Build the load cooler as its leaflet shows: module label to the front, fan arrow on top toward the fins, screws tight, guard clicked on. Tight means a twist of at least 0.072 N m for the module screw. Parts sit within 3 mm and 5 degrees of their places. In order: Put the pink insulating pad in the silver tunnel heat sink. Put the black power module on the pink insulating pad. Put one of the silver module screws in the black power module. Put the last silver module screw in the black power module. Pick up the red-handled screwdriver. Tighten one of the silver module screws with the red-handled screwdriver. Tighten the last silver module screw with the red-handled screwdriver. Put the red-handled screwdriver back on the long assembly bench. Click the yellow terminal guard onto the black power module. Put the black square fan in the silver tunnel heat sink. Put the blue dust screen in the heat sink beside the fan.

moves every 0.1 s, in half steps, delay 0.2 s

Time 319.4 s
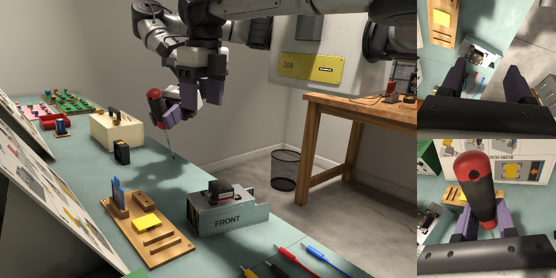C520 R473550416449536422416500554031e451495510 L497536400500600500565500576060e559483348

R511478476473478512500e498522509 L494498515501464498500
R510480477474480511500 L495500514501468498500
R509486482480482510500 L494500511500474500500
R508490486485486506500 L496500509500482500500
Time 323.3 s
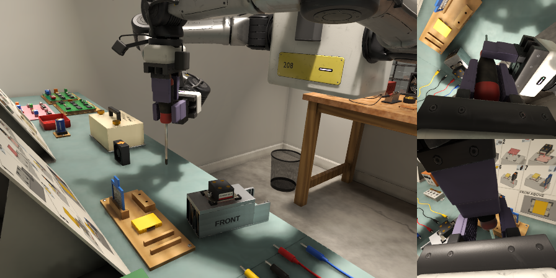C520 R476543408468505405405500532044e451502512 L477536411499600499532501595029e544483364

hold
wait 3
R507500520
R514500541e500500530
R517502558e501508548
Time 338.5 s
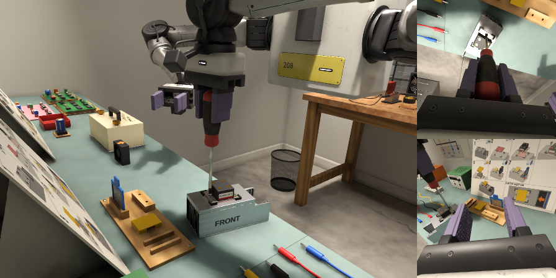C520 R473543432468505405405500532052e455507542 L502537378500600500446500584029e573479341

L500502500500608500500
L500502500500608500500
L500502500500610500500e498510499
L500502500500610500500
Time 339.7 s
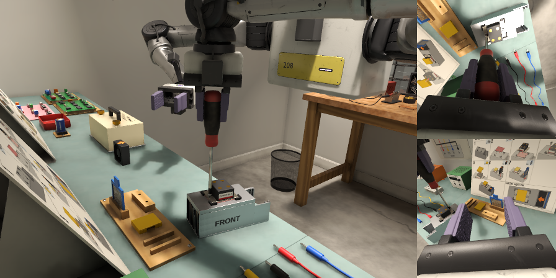C520 R473543432468505405405500532052e455507542 L502537379501600500596499474029e573486340

L500502500502608501500
L500502500500608503500e501506498
L500502500499602502500
L500496500500566500500
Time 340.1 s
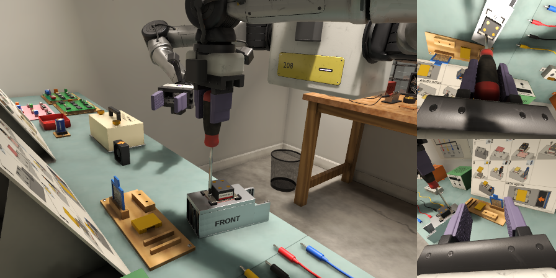C520 R474543431468505405405500532052e455507542 L502537378500600500539500408029e573488339

L500490500500522500500
L500488500502488501500
L500494500500466500500
L500498500500436500500e498488503
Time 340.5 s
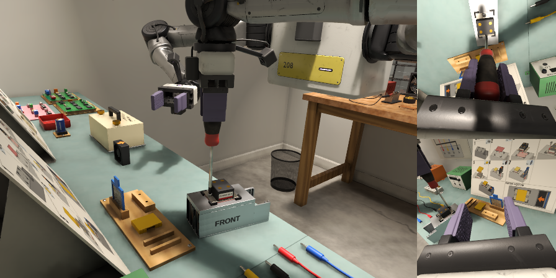C520 R473543432468505405405500532052e455507542 L502536379500600500513500401029e573488339

L500498500500410500500
L498498499500396500500
L498500499500394500500
L500500500500394500500e502488501
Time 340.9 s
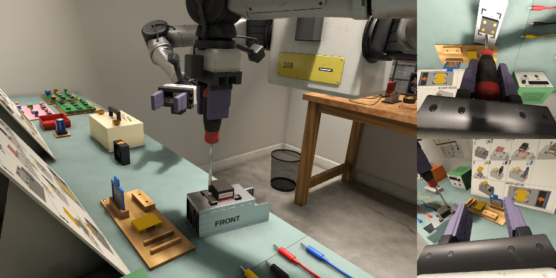C520 R473543432468505405405500532052e455507542 L502535378500600500568500427029e573486339

L500500500500394500500
L500498500498394499500
L500500500498394499500e498488503
L500500500500394500500
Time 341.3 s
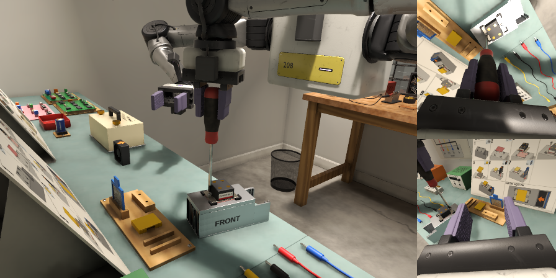C520 R474543432468505405405500532052e455507542 L502536378500600500599500486029e573484340

L500500500500396500500
L500498500500394500500e500486503
L500498500500394500500
L500498500500394500500
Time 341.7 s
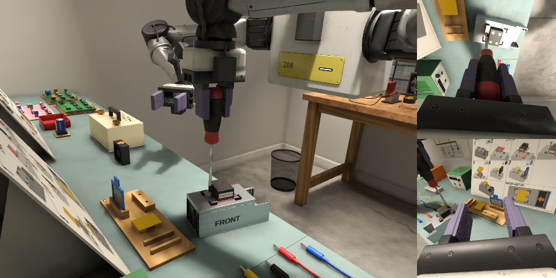C520 R473543432468505405405500532052e455507542 L502536378500600500581500559029e573482340

L500500500500394500500e500488503
L500500500500394500500
L500500500500394500500
L500500500500394500500e499484504
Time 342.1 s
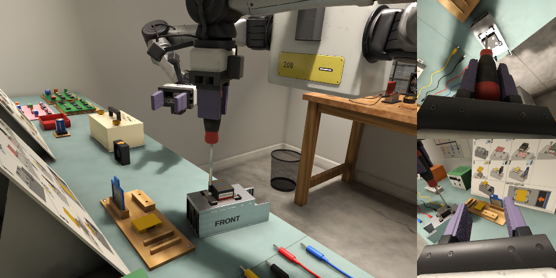C520 R474543432468505405405500532052e455507542 L502535378500600500516500599029e573479341

L500498500500396500500
L500498500500394500500
L500500500500394500500e498484506
L500500500500394500500
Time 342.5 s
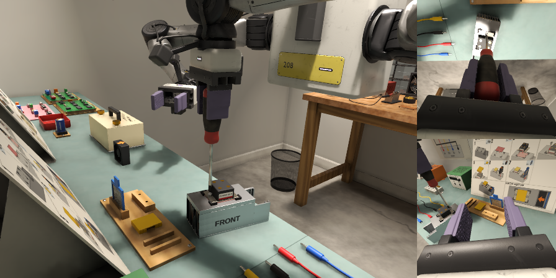C520 R473543432468505405405500532052e455507542 L502535378500600500442500581029e573477341

L500498500500394500500
L501500498500394500500e498484506
L500500500500402500500
L500502500500438500500
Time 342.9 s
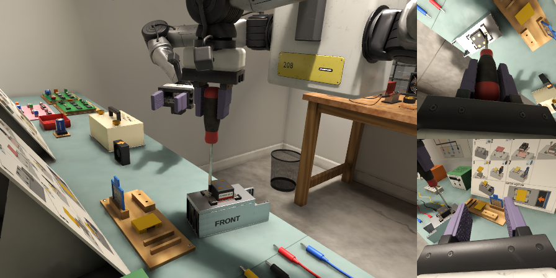C520 R473543432468505405405500532052e455507542 L502536378500600500400500507029e573473342

L500508500
L500510500500496500500
L500508500
L500504500
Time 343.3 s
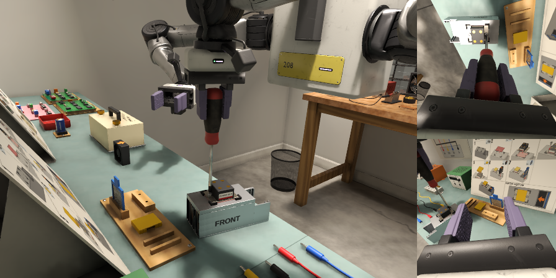C520 R473543432468505405405500532052e455507542 L502537378500600500402500480029e573473343

hold
hold
L500502500500544500500
L500502500500590500500e500510497
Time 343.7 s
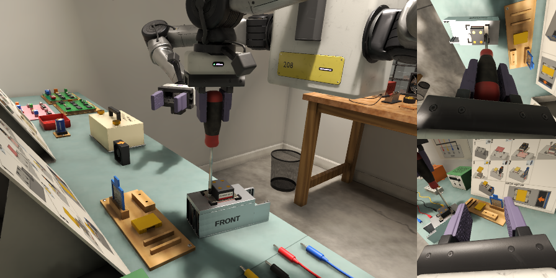C520 R473543431468505405405500532052e455507542 L502537378500600500402500482029e573473343

L500502500500608500500
L500502500500610500500
L500502500500608500500e501516496
L500502500500608500500
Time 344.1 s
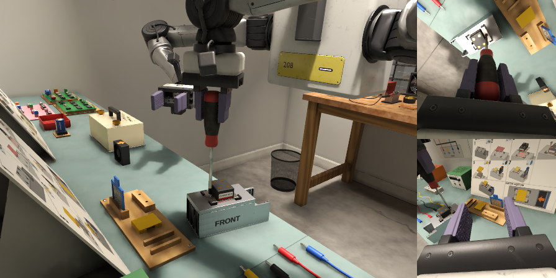C520 R473543432468505405405500532052e455507542 L502537378500600500413500549029e573476342

L500502500500610500500
L500502500500610500500e501512496
L500502500500608500500
L500502500500608500500
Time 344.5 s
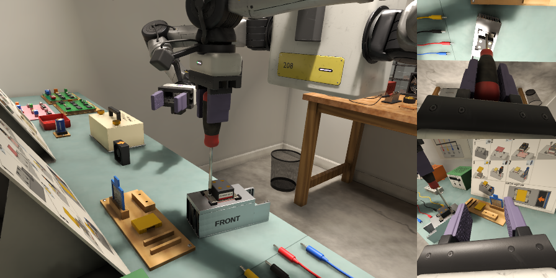C520 R473543432468505405405500532052e455507542 L502537378500600500474500597029e573479341

L500502500500610500500e500514497
L500502500500610500500
L500502500500610500500e498510499
L500502500500610500500
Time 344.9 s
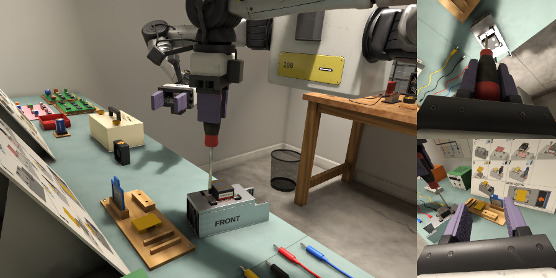C520 R473543431468505405405500532052e455507542 L502537379500600500551500586029e573482340

L500502500500608500500e502510497
L500502500500608500500
L500502500500608500500e502510497
L500502500500610500500
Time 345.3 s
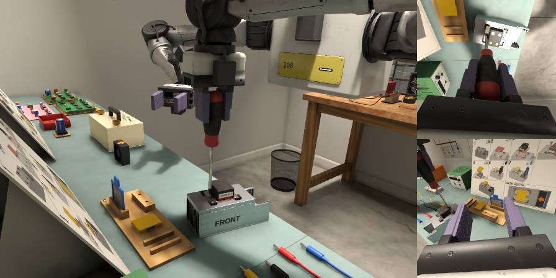C520 R473543431468505405405500532052e455507542 L502537379500600500597500523029e573484340

L500502500500610500500e502510497
L500502500502608501500
L500502500502608501500e501506498
L500502500500610500500
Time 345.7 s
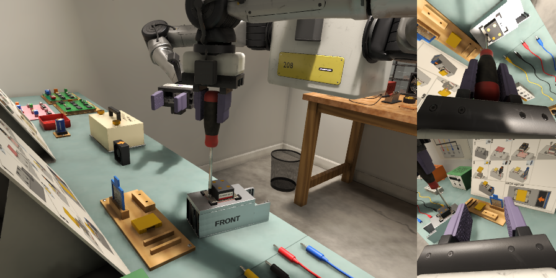C520 R473543431468505405405500532052e455507542 L502537379500600500584500446029e573486339

L500502500500610500500
L500502500502602501500e501508498
L500496500502564501500
L500490500
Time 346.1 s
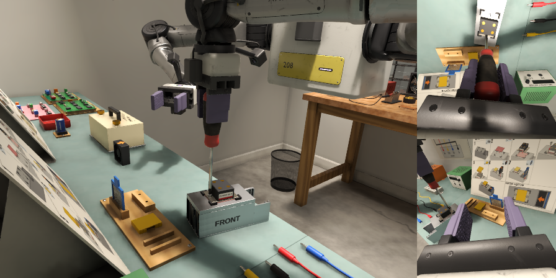C520 R473543431468505405405500532052e455507542 L502537378500600500516500401029e573487339

L500488500500488500500
L500492500500466500500
L500498500500436500500
L500500500500408500500e498488503
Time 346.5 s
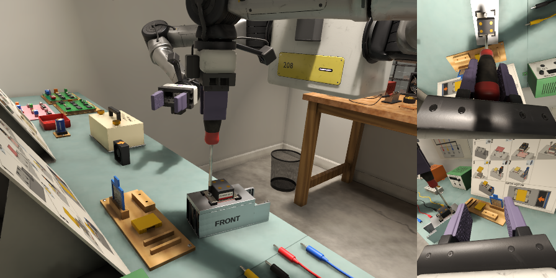C520 R473543432468505405405500532052e455507542 L502536379500600500523500403029e573487339

L500500500500396500500
L498498499500396500500
L498500499498396499500
L500500500498394499500e496484505
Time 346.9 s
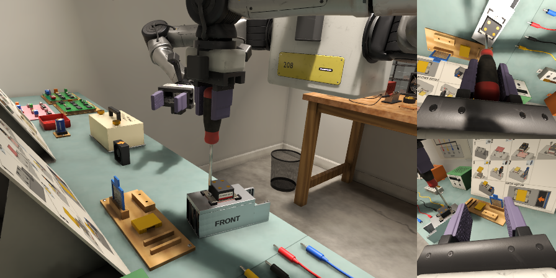C520 R473543432468505405405500532052e455507542 L502536379500600501581500441029e574485339

L500498500500394500500
L500498500500394500500
L500500500500394500500
L499500502500394500500e500486503
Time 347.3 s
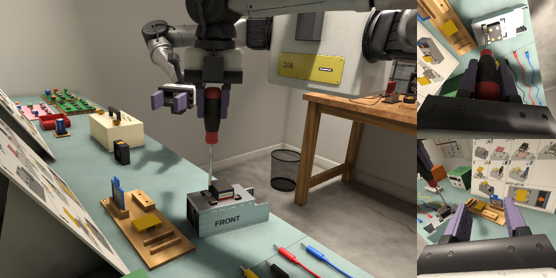C520 R473543432468505405405500532052e455507542 L502536378500600500599500515029e573483340

L500500500500394500500
L501498498498394499500
L500498500500394500500e500486503
L500500500500394500500
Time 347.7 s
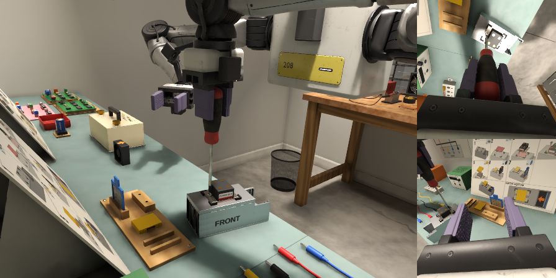C520 R474543432468505405405500532052e455507542 L502536378500600500552500585029e573481340

L500500500500394500500
L500500500500394500500e499486504
L500498500500394500500
L500498500500394500500
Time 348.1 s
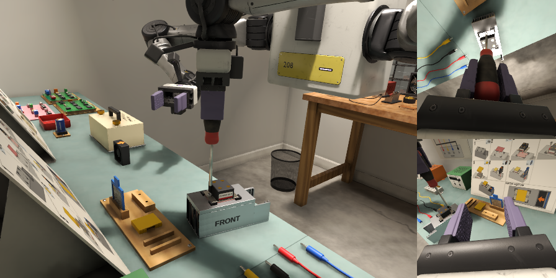C520 R473543432468505405405500532052e455507542 L502536378500600500486500599029e573478341

L500500500500394500500e499486504
L500500500500394500500
L500500500500396500500e500478507
L501500498500396500500
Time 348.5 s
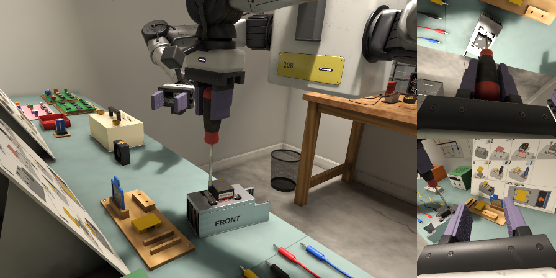C520 R473543432468505405405500532052e455507542 L502536379500600500421500561029e573475342

L500498500500394500500
L500500500500400500500
L500504500500438500500
L500506500500476500500
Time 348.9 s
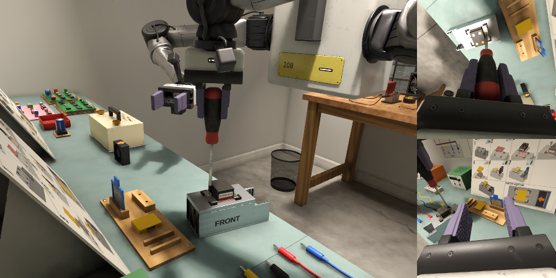C520 R473543432468505405405500532052e455507542 L502536378500600500401500490029e573472343

L500508500
L500508500
L500506500
hold
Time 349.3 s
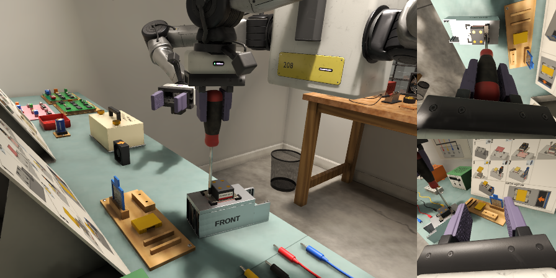C520 R473543431468505405405500532052e455507542 L502537378500600500402500479029e573472343

hold
L500502500500546500500e500502500
L500502500500590500500
L500502500500608500500
L500502500500610500500e499516494
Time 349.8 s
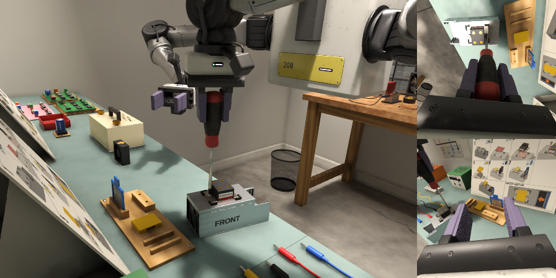C520 R473543431468505405405500532052e455507542 L502537378500600500400500501029e573473343

L500502500500610500500
L500502500500610500500
L500502500500608500500e501514496
L500502500500608500500
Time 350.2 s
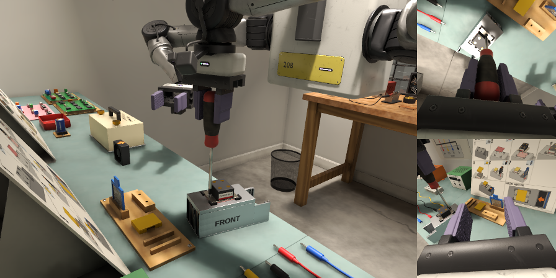C520 R473543432468505405405500532052e455507542 L502537378500600500431500572029e573477342

L500502500500608500500
L498502499500610500500e500512497
L500502500500610500500
L500502500500608500500
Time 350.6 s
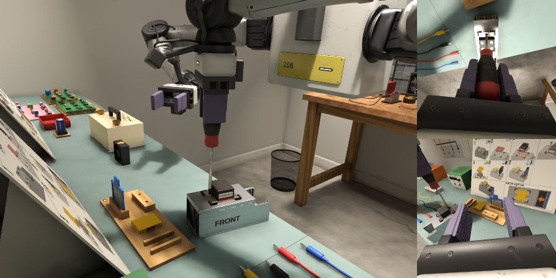C520 R473543432468505405405500532052e455507542 L502537379500600500503500600029e573479341

L500502500500610500500e498512499
L500502500500610500500
L500502500500610500500
L500502500500610500500e502508497
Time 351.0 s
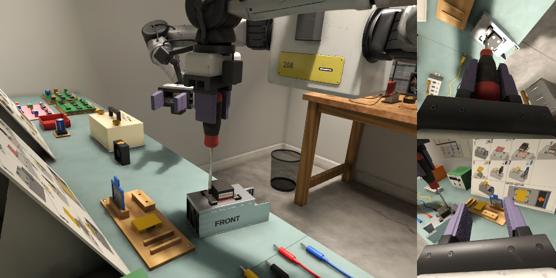C520 R473543431468505405405500532052e455507542 L502537379500600500574500567029e573482340

L500502500500608500500
L500502500500608500500
L500502500502610501500e502510497
L500502500502610501500
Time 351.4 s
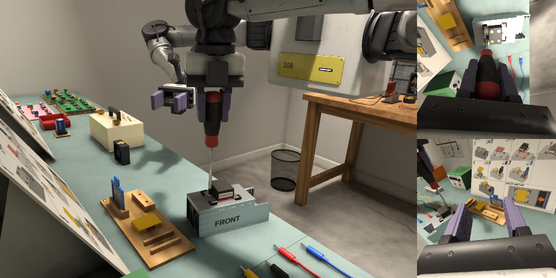C520 R473543431468505405405500532052e455507542 L502537379501600500600499493029e573484340

L500502500502608501500
L500502500499608502500e501508498
L500502500500608500500
L500502500502602501500
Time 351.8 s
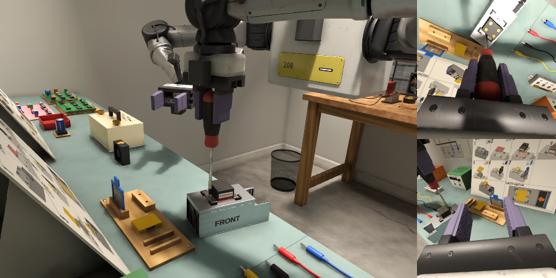C520 R473543431468505405405500532052e455507542 L502537378501600500565500424029e573486340

L500496500502566501500
L500490500
L500488500500488500500e502486501
L500492500500464500500e502486501
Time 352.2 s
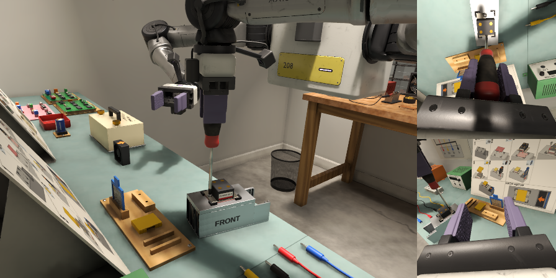C520 R474543431468505405405500532052e455507542 L502537379500600500511500401029e573487339

L500498500500434500500e499492502
L500500500500410500500
L500500500500398500500e498490503
L498500499500394500500
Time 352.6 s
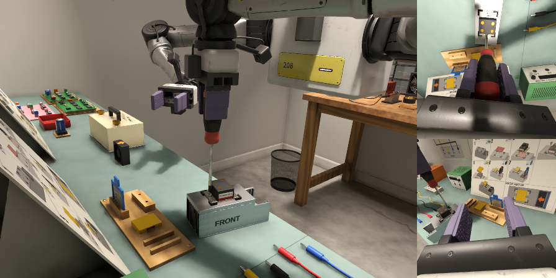C520 R473543432468505405405500532052e455507542 L502536379500600500545500411029e573485339

L498498499498394499500
L500498500498394499500e502488501
L500500500500394500500
L500500500500394500500e500486503
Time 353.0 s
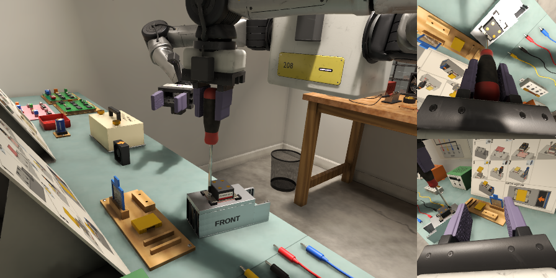C520 R474543432468505405405500532052e455507542 L502536378500600500594500467029e573483340

L500500500500394500500
L500498500500396500500
L500500500500396500500e500486503
L500498500500394500500
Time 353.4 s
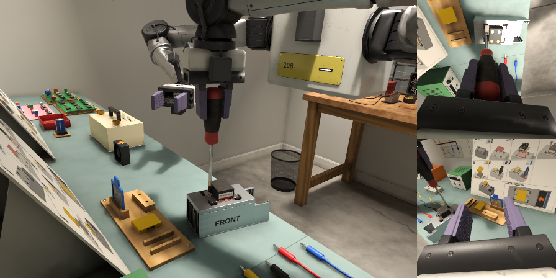C520 R473543432468505405405500532052e455507542 L502536378500600500590500543029e573481340

L500498500500394500500
L500500500500394500500e499486504
L500500500500394500500
L500500500500394500500
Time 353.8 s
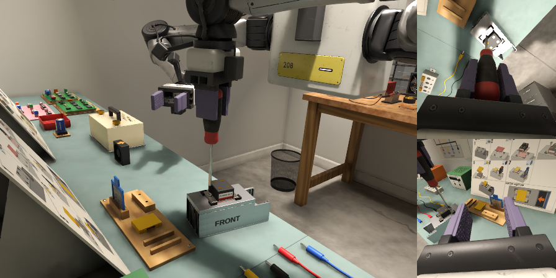C520 R473543432468505405405500532052e455507542 L502536378500600500534500594029e574478341

L500500500500394500500e499484504
L500500500500394500500
L500498500500394500500
L501500498500394500500e498484506
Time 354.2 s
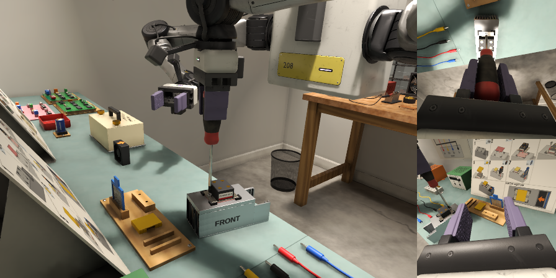C520 R473543432468505405405500532052e455507542 L502536378500600500450500587029e573475342

L500500500500394500500
L500498500500394500500
L500498500500396500500e498480509
L500500500500402500500
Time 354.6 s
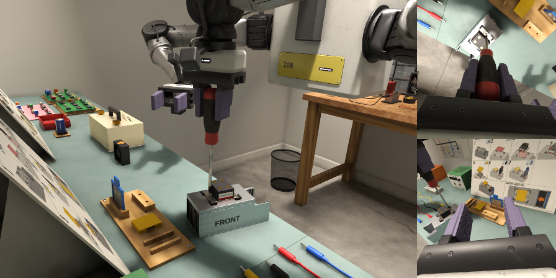C520 R473543432468505405405500532052e455507542 L502536378500600500407500535029e573472343

L500504500500438500500
L500506500500476500500
L500508500
L500508500
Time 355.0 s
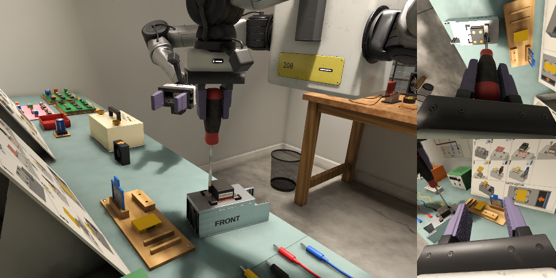C520 R473543432468505405405500532052e455507542 L502536378500600500402500480029e573470344

L500506500
hold
hold
L500502500500544500500
L500502500500588500500e501512496
